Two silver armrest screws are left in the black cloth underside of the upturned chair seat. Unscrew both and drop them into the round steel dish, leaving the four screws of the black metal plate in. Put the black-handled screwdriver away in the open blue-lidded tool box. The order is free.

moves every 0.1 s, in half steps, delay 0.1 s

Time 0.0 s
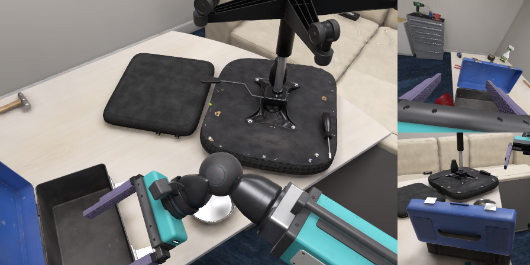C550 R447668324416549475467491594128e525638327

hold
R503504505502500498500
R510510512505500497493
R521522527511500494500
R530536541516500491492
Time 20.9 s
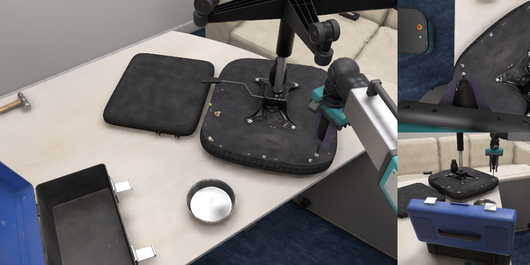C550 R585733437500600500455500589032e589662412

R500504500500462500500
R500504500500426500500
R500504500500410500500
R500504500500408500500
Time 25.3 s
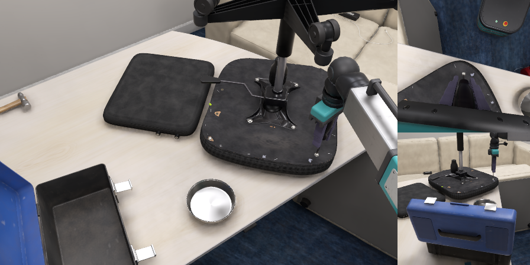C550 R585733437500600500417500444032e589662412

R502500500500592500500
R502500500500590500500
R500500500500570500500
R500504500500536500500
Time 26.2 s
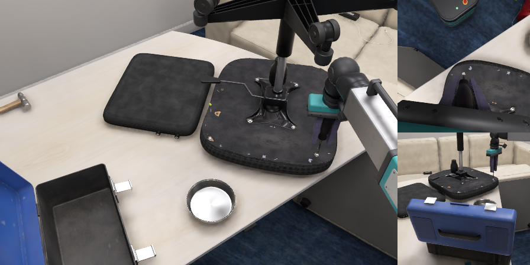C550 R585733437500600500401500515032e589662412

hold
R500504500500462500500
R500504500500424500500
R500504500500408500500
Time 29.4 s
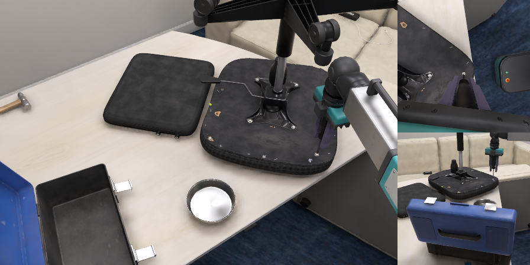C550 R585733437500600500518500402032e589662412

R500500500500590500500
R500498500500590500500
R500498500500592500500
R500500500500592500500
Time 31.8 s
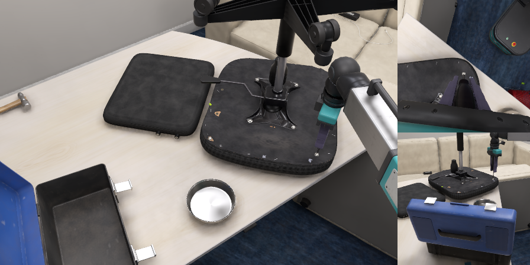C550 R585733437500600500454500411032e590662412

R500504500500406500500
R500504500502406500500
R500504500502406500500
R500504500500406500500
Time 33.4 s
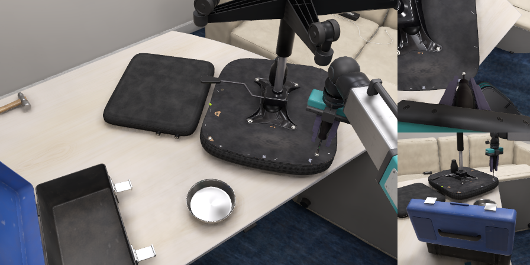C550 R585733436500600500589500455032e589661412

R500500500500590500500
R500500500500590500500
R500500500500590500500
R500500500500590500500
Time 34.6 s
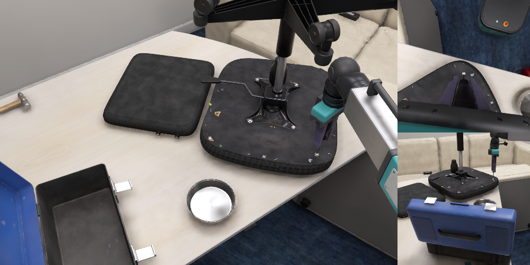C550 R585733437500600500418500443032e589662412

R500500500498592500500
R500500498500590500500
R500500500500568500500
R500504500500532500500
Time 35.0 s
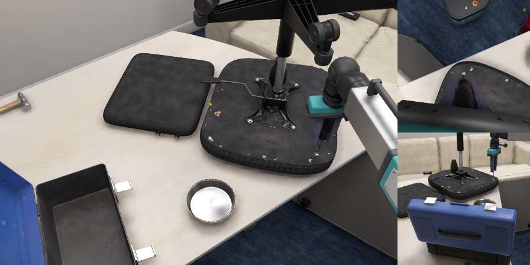C550 R585733437500600500400500504032e589662412

hold
R500504500
hold
hold
R500504500500462500500
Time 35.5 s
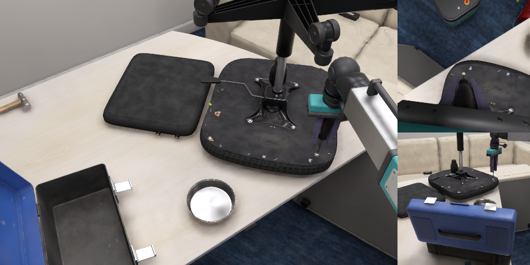C550 R585733437500600500401500512032e589662412

R500504500500426500500
R500504500500410500500
R500504500500408500500
R500504500500406500500
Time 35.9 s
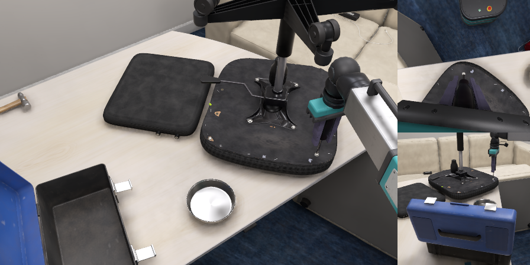C550 R585733437500600500407500463032e590662412

R500504500500406500500
R500504500500406500500
R500504500500406500500
R498504500500406498500
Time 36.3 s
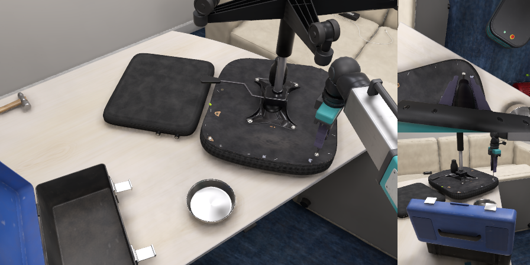C550 R585733437499600500450500414032e590662412

R498504500500408498500
R500504500500408500500
R500504500500406502500
R500504500500406500500
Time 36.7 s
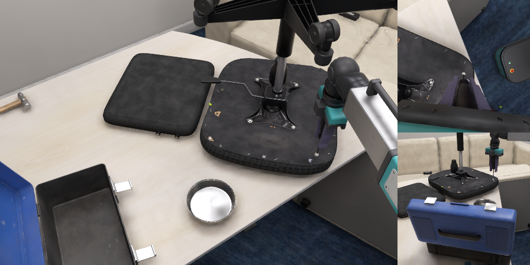C550 R585733437500600500513500401032e589662412

R500504500500406500500
R500504500500406500500
R500504500500406500500
R500504500500406500500
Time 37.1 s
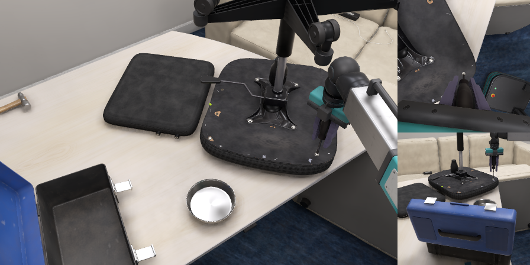C550 R585733436500600500571500430032e589662412

R500504500500406500500
R500504500500410500500
R500502500502438500500
R500498500
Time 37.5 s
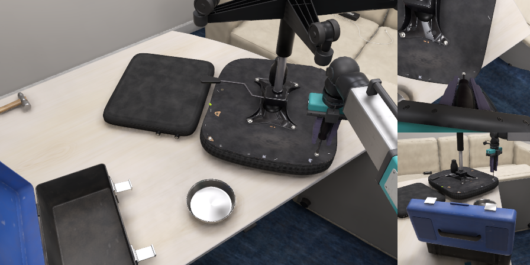C550 R585733436500600500598500480032e589662412

R500496500500522500500
R500496500500562500500
R500498500500584500500
R500500500500590500500
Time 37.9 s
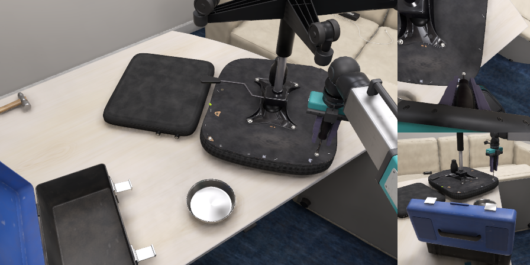C550 R585732436500600500593500463032e589661412

R500500502500592500500
R500500502500592500500
R500500500500592500500
R500500500500592500500
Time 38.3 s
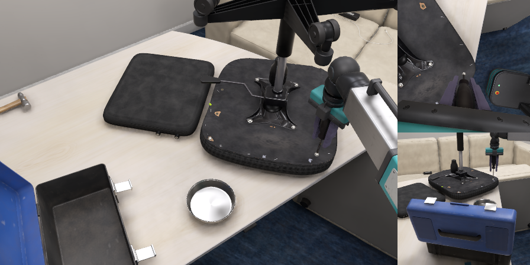C550 R585732437500600500550500413032e589661412

R500500500500590500500
R500500500500590500500
R500500500500592500500
R500500500500592502500
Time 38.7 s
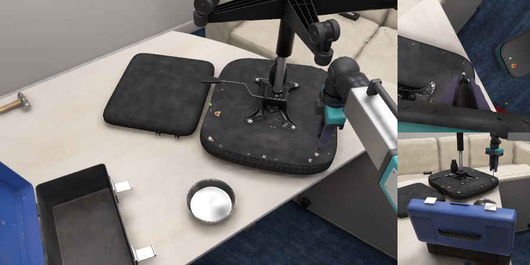C550 R585733437500600500485500401032e589662412

R500498500500592502500
R500498502500592500500
R500500502498590500500
R500500500498590500500
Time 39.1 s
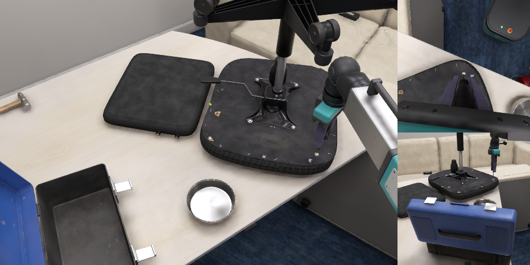C550 R585733437500600500433500426032e589661412

R500500498500592500500
R500498500500592500500
R500500500500590500500
R502502500500568500500
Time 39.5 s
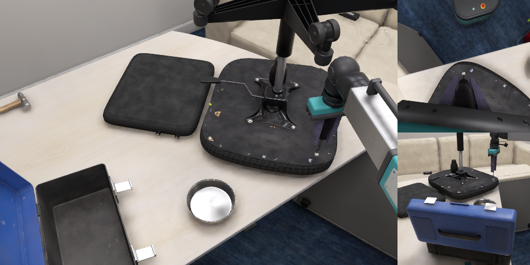C550 R585733437500600500400500491032e589662412

R500504500500532500500
R500504500500508500500
hold
hold
R500504500500462500500
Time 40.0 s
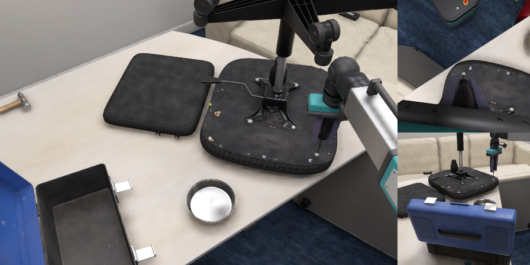C550 R585733437500600500401500514032e589662412

R500504500500426500500
R500504500500408500500
R500504500500406500500
R500504500500406500500
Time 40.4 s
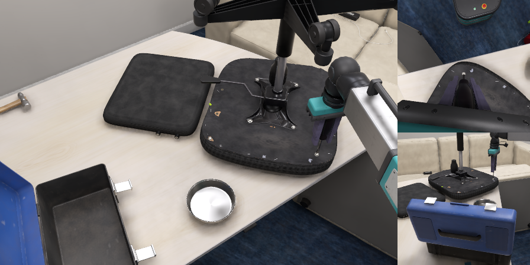C550 R585733437500600500402500481032e589662412

R500504500500408500500
R500504500500406500500
R498504500500406500500
R498504500500406498500
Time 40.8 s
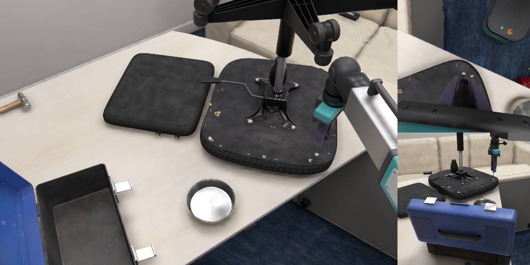C550 R585733437500600500441500419032e590662412

R498504500500406500500
R500504500500406500500
R500504500500406500500
R500504500500406500500
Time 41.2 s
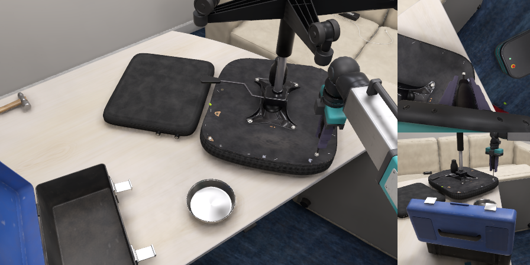C550 R585733437500600500504500400032e589662412

R500504500500406500500
R500504500500406500500
R500504500500406500500
R500504500500406500500
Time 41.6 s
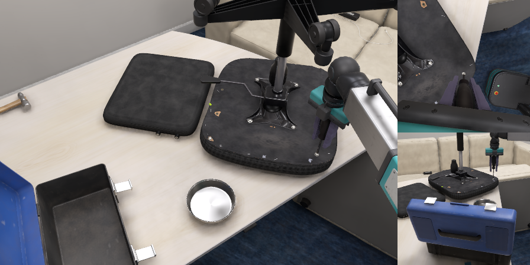C550 R585733436500600500565500424032e589662412

R500504500500406500500
R500504500500408500500
R500502500500436500500
R500498500
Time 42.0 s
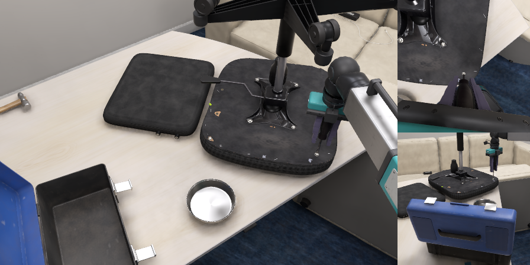C550 R585733436500600500598500480032e589662412

R500496500500522500500
R500496500500564500500
R500498500500586500500
R500500500500592500500
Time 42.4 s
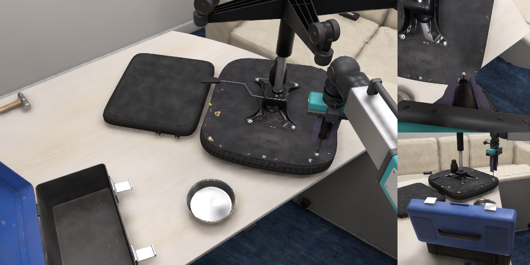C550 R585732436500600500595500470032e589661412

R500500502500592500500
R498500502500592500500
R498500500500592500500
R500500500500592500500
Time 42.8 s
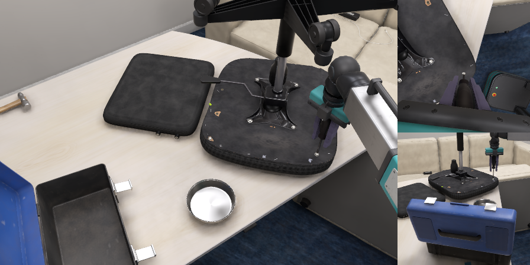C550 R585732437500600500563500422032e589661412

R502500500500592500500
R500500500500592500500
R500500500500592500500
R500498500500590500500
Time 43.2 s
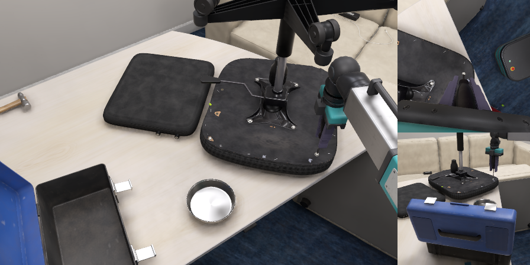C550 R585733437500600500492500400032e589661412

R500498502500590500500
R500500502500592500500
R500500500498592500500
R500500500500592500500
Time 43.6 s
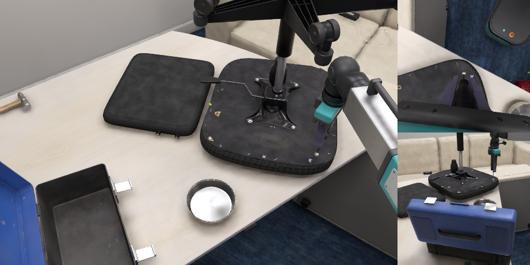C550 R585732437500600500432500426032e589661412

R502500500500592500500
R502500498500592502500
R500500500500592502500
R500500500500568500500
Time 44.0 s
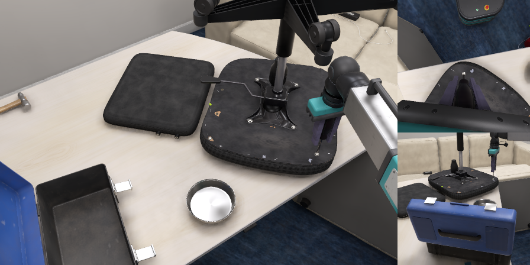C550 R586733437500600500401500484032e590662412

R500504500500532500500
R500504500500508500500
hold
hold
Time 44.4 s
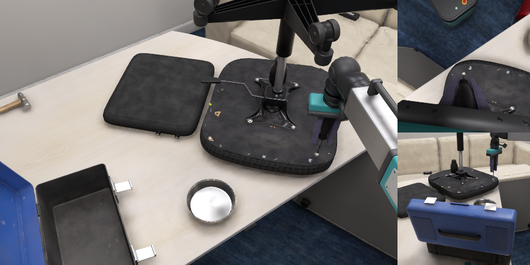C550 R586733437500600500401500516032e590662412

R500504500500462500500
R500504500500424500500
R500504500500408500500
R498504500500406500500
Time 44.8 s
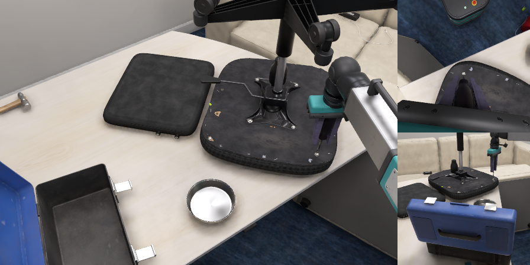C550 R585733437500600500400500490032e590662412

R498504500500406500500
R498504500500406500500
R500504500500406500500
R500504500500404500500
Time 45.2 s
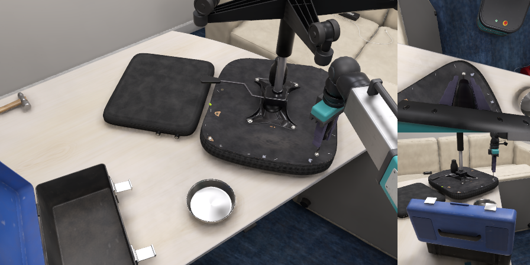C550 R585733437500600500428500431032e590662412

R500504500500404500500
R498504500500406498500
R500504500500406498500
R500504500500406500500
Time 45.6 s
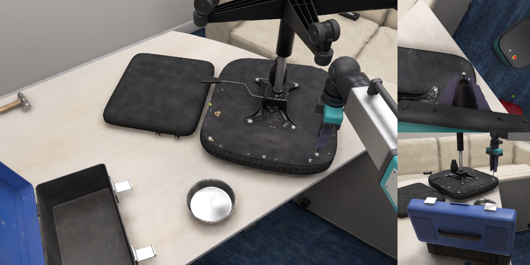C550 R585733437500600500486500401032e589662412

R500504500500406500500
R500504500500404500500
R500504500500404500500
R500504500500406500500
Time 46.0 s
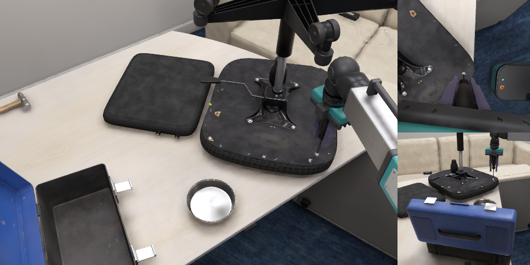C550 R585733436500600500551500414032e589662412

R500504500500406500500
R500504500500406500500
R500504500500408500500
R500502500500436500500
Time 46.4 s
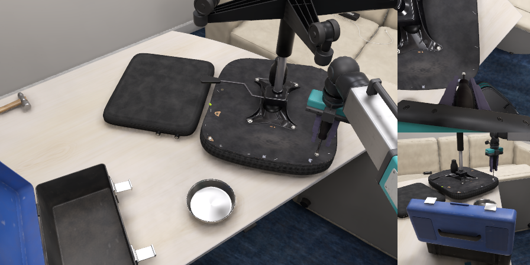C550 R585733436500600500593500464032e589662412

R500498500
R500496500500522500500
R500496500500562500500
R500498500500586500500
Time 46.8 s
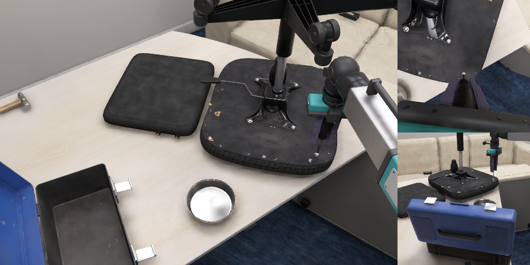C550 R585732436500600500599500484032e589661412

R500500502500590500500
R500500502500592500500
R500500500500592500500
R500500500500592500500
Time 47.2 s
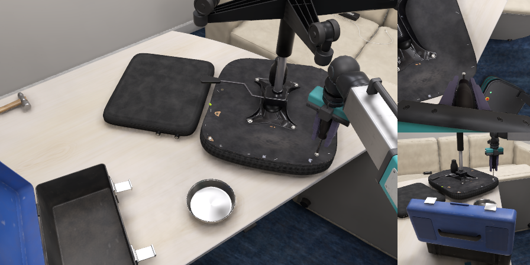C550 R585732437500600500569500428032e589661412

R500500500500590500500
R500500500500590500500
R500500500500592500500
R500500500500592500500
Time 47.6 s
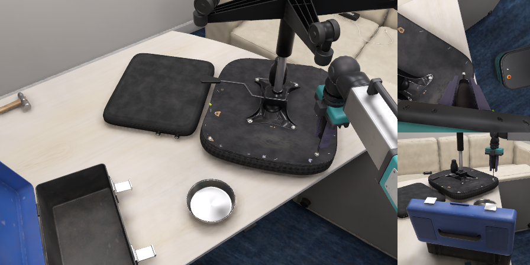C550 R585732437500600500519500402032e589661412

R500498502500592500500
R500498502500592500500
R500500500500592500500
R500500500500590500500
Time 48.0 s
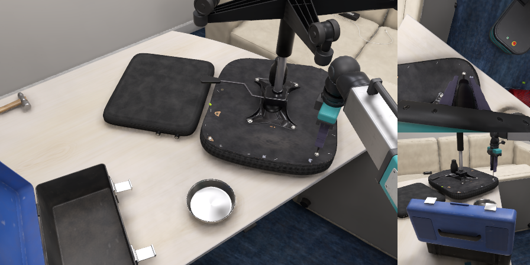C550 R585732437500600500446500416032e589661412

R500500500500590500500
R500500500500592500500
R500500500500592500500
R502500500500592502500
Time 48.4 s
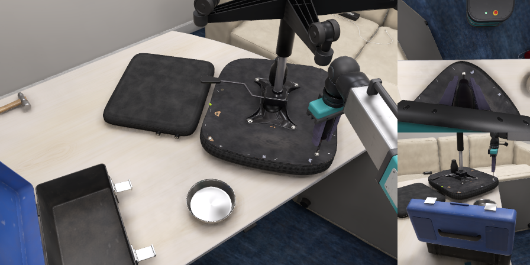C550 R585732437500600500406500467032e589661412

R502500500500568502500
R500504500500532500500
hold
hold
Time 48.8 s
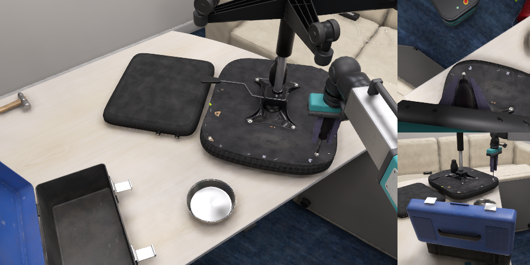C550 R586733437500600500401500513032e590662412

R500504500
hold
hold
R500504500498494500500
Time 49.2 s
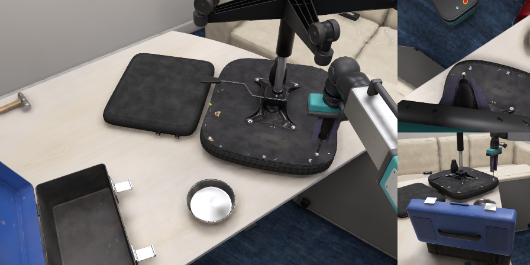C550 R585733437500600501401500514032e589662412

R500504500498462500500
R500504500500428500500
R500504500500412500500
R500504500500408500500
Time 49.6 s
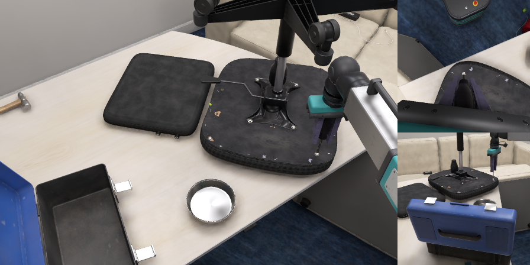C550 R585733437500600500400500497032e589662412

R498504500500406500500
R498504500500406500500
R498504500500406500500
R500504500500406500500
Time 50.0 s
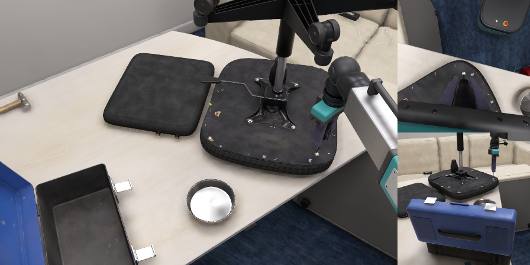C550 R585733437500600500428500430032e589662412

R500504498500406500500
R502504498500406498500
R502504498500406498500
R502504500500406498500
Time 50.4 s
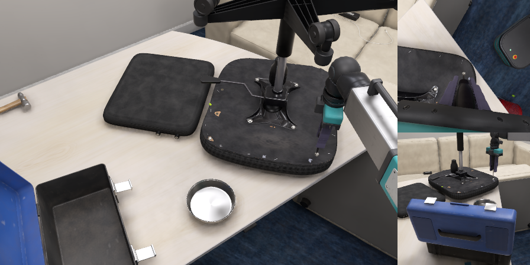C550 R585733437499600500487500401032e590662412

R500504500500406498500
R500504500500406498500
R500504500500406500500
R500504500500406500500
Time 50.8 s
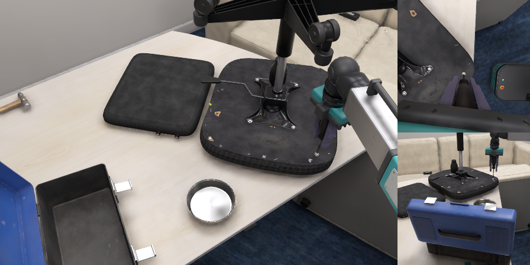C550 R585733436500600500544500410032e589662412

R500504500500406500500
R500504500500406500500
R500504500500408500500
R500502500500436500500
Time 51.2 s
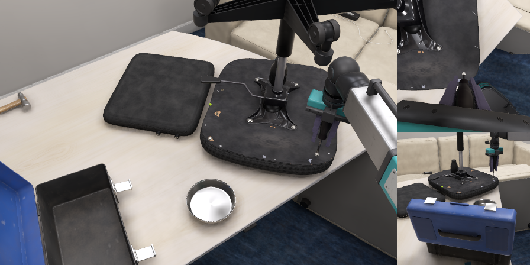C550 R585732436500600500593500464032e589661412

R500498500
R500496500500522502500
R500496500500564502500
R500498500500586500500
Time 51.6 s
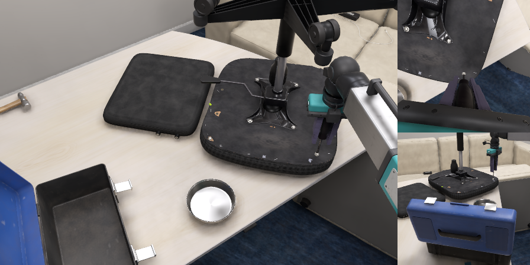C550 R585732436500600500599500489032e589661412

R500500502500590498500
R500500502500590500500
R500500500500590500500
R500500500500592500500
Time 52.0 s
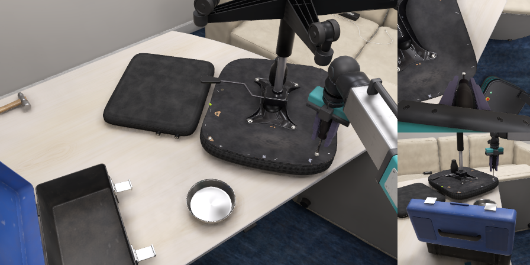C550 R585732437500600500569500428032e589661412

R498500500500592500500
R500500502500592500500
R500500502500590500500
R500500500498590500500
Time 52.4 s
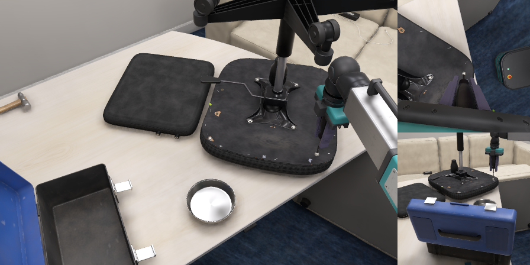C550 R585732437500600500510500400032e589661412

R500500500498592500500
R500498500500592500500
R502498500500592500500
R502500500500592500500
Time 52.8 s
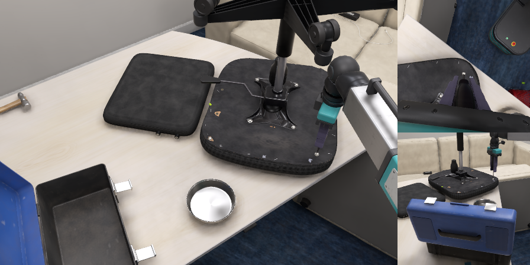C550 R585732437500600500446500416032e589661412

R500500500500592500500
R500500500500590500500
R500498500500590500500
R502500500500590500500
